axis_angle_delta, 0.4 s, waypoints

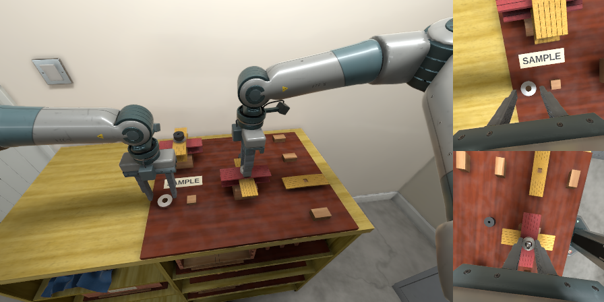R 518 -122 130, 0 0 -100, -100 0 0, 31. L 498 143 68, 0 0 -100, 0 -100 0, 62. Base. Camera 139 -11 557, 73 -10 -67, -13 -99 0

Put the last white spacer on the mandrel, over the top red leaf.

right position: 0.0 0.0 -0.7; gripper: 2.9
left position: 0.0 0.0 0.0; rotation: 0.75 -0.60 0.27 0.1
base: 0.0 0.0 0.0
